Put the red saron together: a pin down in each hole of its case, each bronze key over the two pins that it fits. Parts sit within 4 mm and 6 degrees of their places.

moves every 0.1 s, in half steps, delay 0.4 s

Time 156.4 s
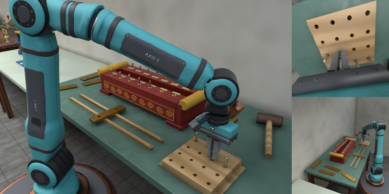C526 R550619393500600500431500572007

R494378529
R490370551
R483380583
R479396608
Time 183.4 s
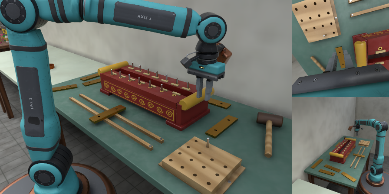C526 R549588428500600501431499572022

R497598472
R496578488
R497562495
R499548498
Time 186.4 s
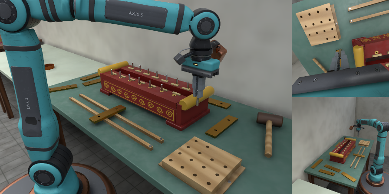C526 R543583430500600499431501572007

R453516620
R461522597
R472528567
R483532539
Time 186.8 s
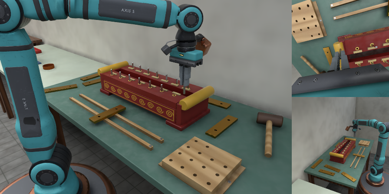C526 R535582452500600499431501572007

R490528517
hold
hold
hold
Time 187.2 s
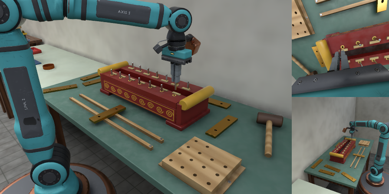C526 R529585466500600500430500572007

hold
hold
hold
R500498500
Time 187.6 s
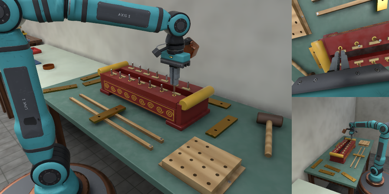C526 R529589467500600500431500572007

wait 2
R499508498
R497516500
R497524500
R497528500
R497528500
R497530500
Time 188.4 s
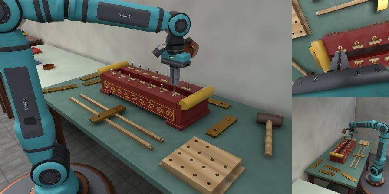C526 R529589467500600500431500572007

R497530500
R497538500
R500542500
R500546500
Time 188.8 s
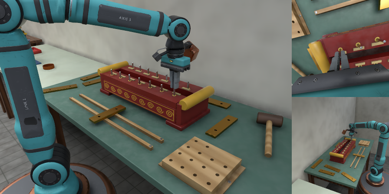C526 R529593467500600500431500572007

R499546498
R497544500
R497536500
R497524500
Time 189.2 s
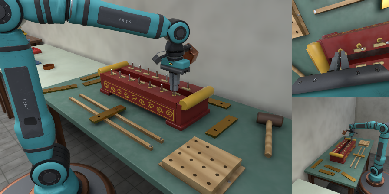C526 R529595467500600500431500572007

R497516500
R497508500
R497502500
R497496500
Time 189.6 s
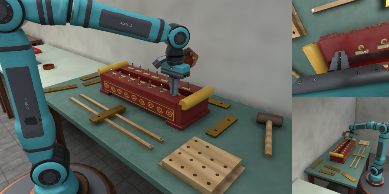C526 R529599467500600500431500572007

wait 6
R497494500
hold
hold
R497494500500500500540
R497494500500500500540
R497496500500500500540
R498498501500500500527
hold
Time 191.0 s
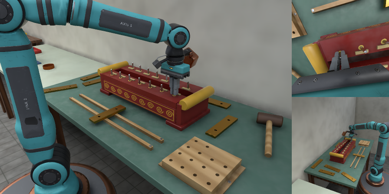C526 R529599467500600500431500572007

hold
R497486500
R497468500
R505450497
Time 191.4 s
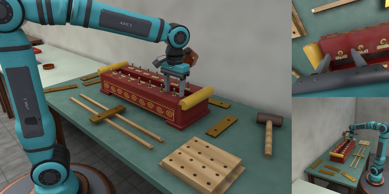C526 R529599467500600500431500572065

R517440490
R545446480
R577456467
R604470456
R619482447
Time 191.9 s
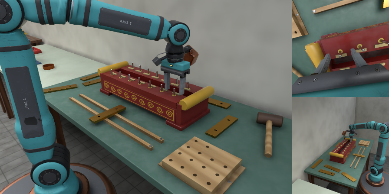C526 R529596467500600500431500572065

R627492444
R630502442
R627518444
R622536447
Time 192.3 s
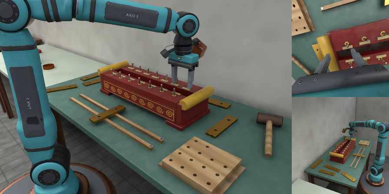C526 R538588464500600500431500572065

R605556455
R582574464
R556580475
R531574485
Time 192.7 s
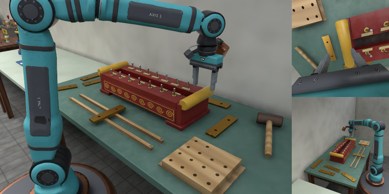C526 R558588455499600500431499572065

R514558492
R503542498
R500524500
hold
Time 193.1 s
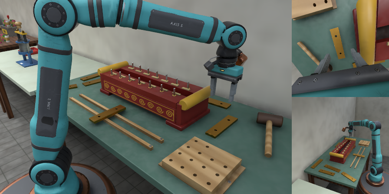C526 R571597449499600500431499572065

hold
hold
hold
R498520501
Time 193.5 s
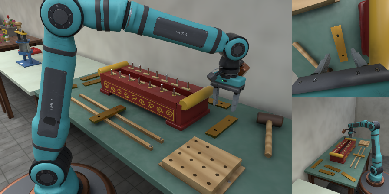C526 R575606448500600500431500572065

R500544503
R503572505
R505586507
R503584505
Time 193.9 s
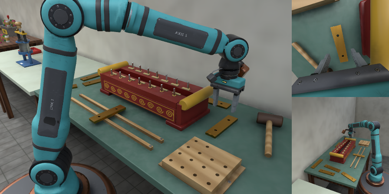C526 R575607448500600500431500572065

R500576503
R498558501
R497544500
R498526501
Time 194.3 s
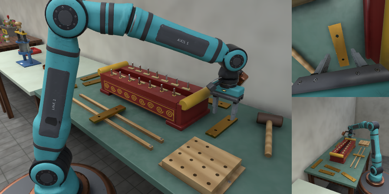C526 R575616449500600500431500572065

hold
hold
hold
hold
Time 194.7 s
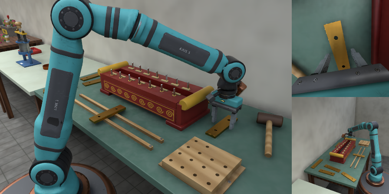C526 R576627449500600500431500572065

R497498500500500500460
R497496500500500500460
R497496500500500500460
R497496500500500500460
R497496500500500500490
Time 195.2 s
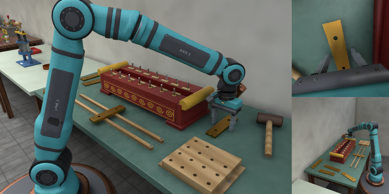C526 R576628449500600500431500572065

R497496500500500500490
R497486500500500500490
R497466500
R498434501
R498394501
R493360505
R485342510
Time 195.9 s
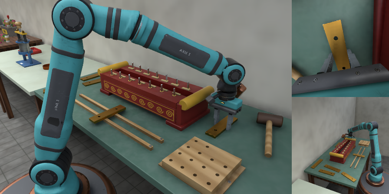C526 R575629449500600500431500572043

R471340521
R453348534
R433364550
R413386567
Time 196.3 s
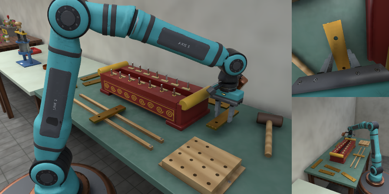C526 R575617449500600500431500572043

R395414580
R383440588
R374464592
R372482596
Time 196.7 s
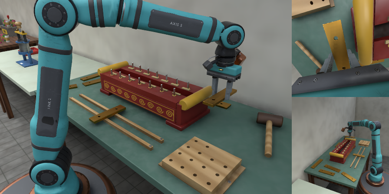C526 R570594453500600500431500572043

R370494597
R374502595
R384508585
R400514574
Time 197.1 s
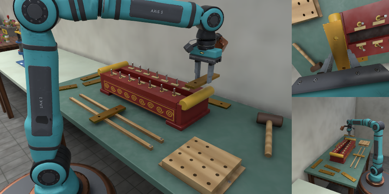C526 R554584466500600500431500572043

R423520555
R451524535
R472522520
hold
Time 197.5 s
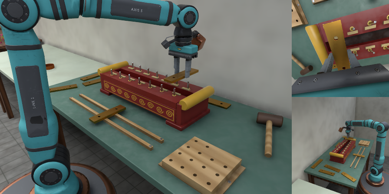C526 R535584480500600500431500572043

hold
hold
hold
hold
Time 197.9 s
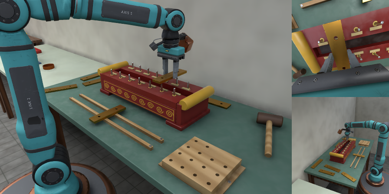C526 R526588487500600500430500572043

hold
R500496500
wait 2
R497502500
R497510500
R497516500
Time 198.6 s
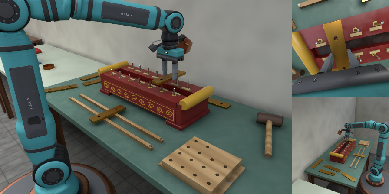C526 R526589487500600500431500572043

R499520498
R499520498
R499520498
R497520500
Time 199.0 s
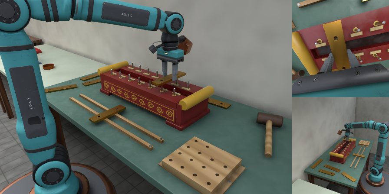C526 R526591487500600500431500572043

R498520501
R498520501
R497516500
R497510500
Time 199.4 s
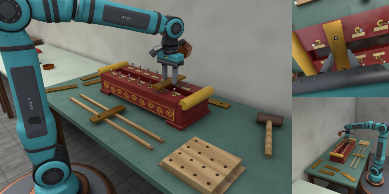C526 R526595487500600500431500572043

hold
hold
hold
R497502500500500500510
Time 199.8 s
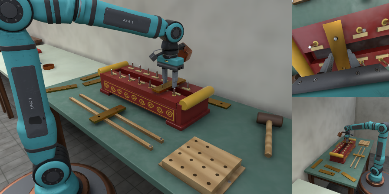C526 R526599487500600500431500572043

R497502500500500500507
hold
hold
R499486498
R497464500
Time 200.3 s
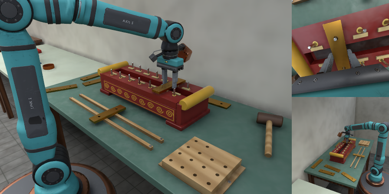C526 R526599487500600500430500572053

R484446494502500499500
R457438489502500496500
R424444480505500494500
R393456473509500491500
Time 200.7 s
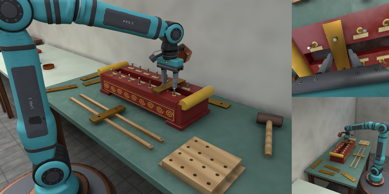C526 R526599487500600500430500572050

R369468468510500490500
R357480465512500489500
R353486462511500487500
R350492462512500486500
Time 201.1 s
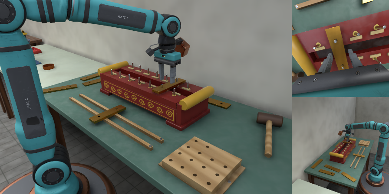C526 R521592486501600501430500572050

R350500462513500488500
R350506462513500488500
R353518462513500488500
R356530463512500489500
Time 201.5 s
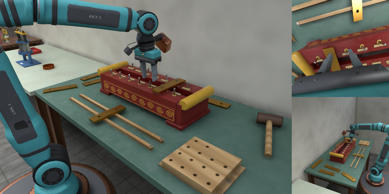C526 R504588482506600506430500572050

R367548465512498489500
R385568469512498489500
R414578475509500491500
R445580485505500494500
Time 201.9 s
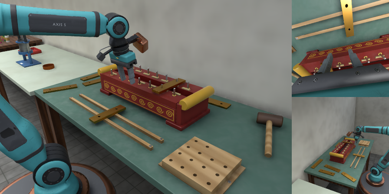C526 R481588477513598512430500572050

R470566492503500498500
R488548496
R497530500
R500516500
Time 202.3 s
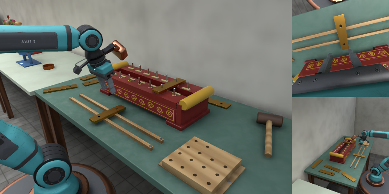C526 R461595471519596518430500571050

hold
hold
hold
hold
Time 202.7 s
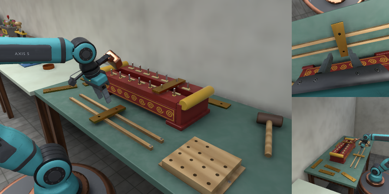C526 R456606470521596520430500571050

hold
hold
R503500500
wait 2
R503518508497500502514
R503538515495500506500
R505560521491500509500
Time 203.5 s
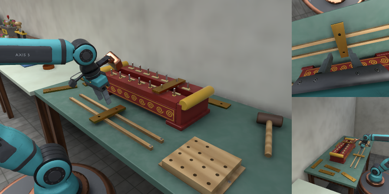C526 R456607470521596520430500571050

R506574523490500510500
R504572519491500509500
R504564512
R501550504
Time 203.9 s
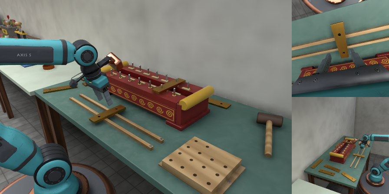C526 R457609471520596519430500572064

R498538501
R498524501
hold
hold
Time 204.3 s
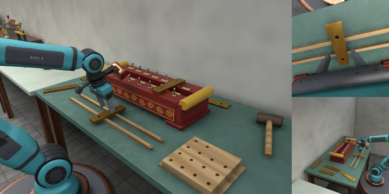C526 R457620474515598515430500572064

hold
hold
R500498500500500500460
R500498500500500500460
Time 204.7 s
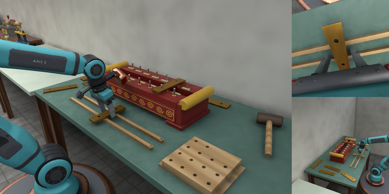C526 R457624474515598515430500571064

R500498500500500500460
R500498500500500500460
hold
hold
R500488500
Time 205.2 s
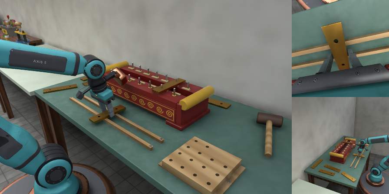C526 R457625474515598515430500571048

R502470499
R502436499
R502396499
R509364499
R524348500
R550350501
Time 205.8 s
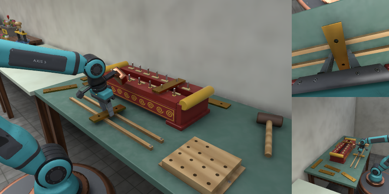C526 R458623474515598514430500571042

R580364502
R607384502
R629408502
R644432503
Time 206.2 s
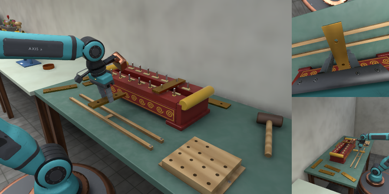C526 R459604474515598515430500571042

R652454502
R657472503
R659484502
R660492501
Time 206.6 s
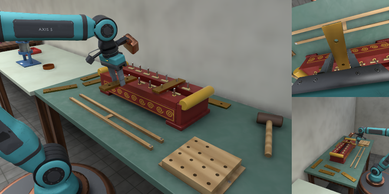C526 R472589475515598515430500571042

R660496501
R659500502
R656504502
R642510502
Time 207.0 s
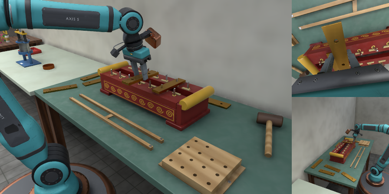C526 R498583475514598515430500571042

R622516502
R589520501
R556522499
R527518500
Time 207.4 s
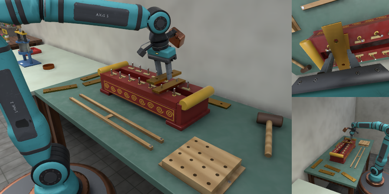C526 R523584476514598515430500571042

R510510500
hold
hold
hold
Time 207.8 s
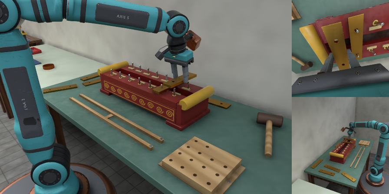C526 R537588476515598515430500571042

hold
hold
hold
R496492501
hold
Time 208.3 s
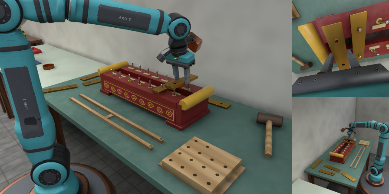C526 R538589476515598515430500571042

hold
R494502499
R494512499
R494522499
R494524499
R497526500
R497526500
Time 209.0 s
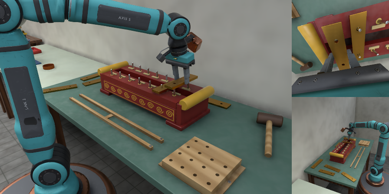C526 R538590476515598515430500571042

R497526500
R497524500
hold
R497504500
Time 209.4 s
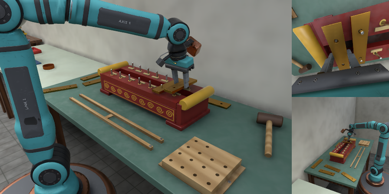C526 R537594476515598515430500571042

hold
hold
R497496500
R497500500500500500510
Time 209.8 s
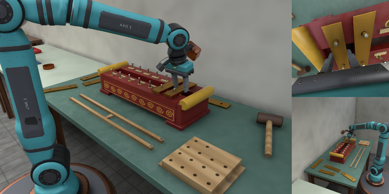C526 R537599476515598515430500571042

R497500500500500500507
R497498500
R498480501
R501460502500502500500
R514448512498512501500
